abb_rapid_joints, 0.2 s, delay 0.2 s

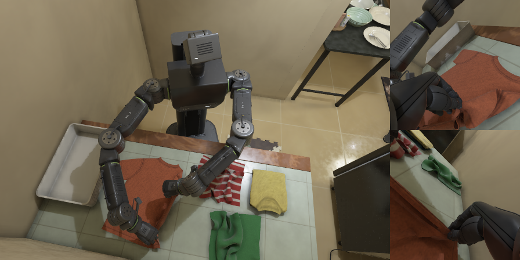R joints 91 43 -95 55 125 -52 -54, 683 -277 908, 15 7 -99, 61 78 15, 0, tips 12 35 105, 18 43 106, 4 36 104, -11 38 102, -23 40 92. L joints 97 -8 -93 49 128 -68 -54, 516 -182 952, 0 0 -100, 27 96 -1, 0, tips 12 -37 105, 16 -42 105, 1 -41 106, -11 -38 103, -23 -40 92. Torso joints 621. Base. Camera 735 -135 1909, -45 9 -89, 15 99 2
T_ROB_R: MoveAbsJ [91.4,43.5,-95.2,55.2,124.9,-51.8,-53.5], vmax, fine, tool0;
T_ROB_R: g_MoveTo 0.0;
T_ROB_R: Set_thumb [12.2,35.4,105.0];
T_ROB_R: Set_index [18.0,43.2,105.8];
T_ROB_R: Set_middle [4.1,35.6,104.3];
T_ROB_R: Set_ring [-10.8,38.4,102.2];
T_ROB_R: Set_little [-22.8,40.2,92.1];
T_ROB_L: MoveAbsJ [97.4,-8.2,-93.4,48.7,127.9,-67.6,-54.4], vmax, fine, tool0;
T_ROB_L: g_MoveTo 0.0;
T_ROB_L: Set_thumb [11.7,-37.0,105.1];
T_ROB_L: Set_index [15.9,-42.2,105.3];
T_ROB_L: Set_middle [1.4,-41.1,106.1];
T_ROB_L: Set_ring [-10.5,-38.0,102.6];
T_ROB_L: Set_little [-23.5,-39.8,91.7];
Set_torso [621.4];
Set_base [0.0,0.0,0.0];

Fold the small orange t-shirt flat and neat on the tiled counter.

T_ROB_R: MoveAbsJ [90.1,48.0,-94.3,59.9,125.6,-47.5,-49.7], vmax, fine, tool0;
T_ROB_R: Set_thumb [16.3,66.2,87.8];
T_ROB_R: Set_index [15.7,23.4,96.9];
T_ROB_R: Set_middle [4.1,30.6,101.3];
T_ROB_R: Set_ring [-10.8,39.1,102.2];
T_ROB_R: Set_little [-22.7,40.1,92.1];
T_ROB_L: MoveAbsJ [97.3,-10.1,-93.3,48.1,127.4,-66.9,-53.3], vmax, fine, tool0;
T_ROB_L: Set_thumb [15.3,-62.9,93.0];
T_ROB_L: Set_index [16.5,-28.6,99.2];
T_ROB_L: Set_middle [4.0,-33.0,102.1];
T_ROB_L: Set_little [-23.6,-39.9,91.6];
